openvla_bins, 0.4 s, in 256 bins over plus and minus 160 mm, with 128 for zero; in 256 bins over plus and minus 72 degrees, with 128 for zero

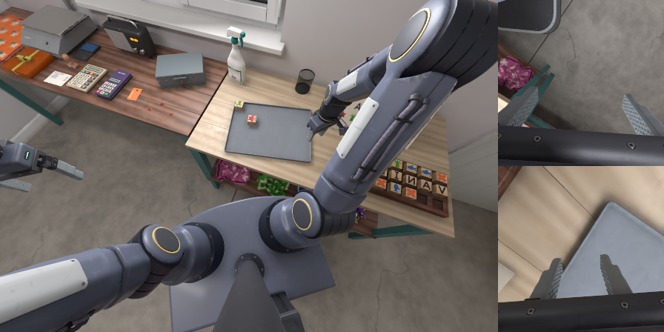R 273 -124 746, 0 41 91, -88 43 -19, 49. L -478 36 438, 0 41 91, -97 23 -10, 110. Base. Head -14 66. Camera 709, 0 -41 -91

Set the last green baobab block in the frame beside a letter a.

57 84 148 128 119 107 114 128 128 128 128 128 128 255 128 128 128 128 128
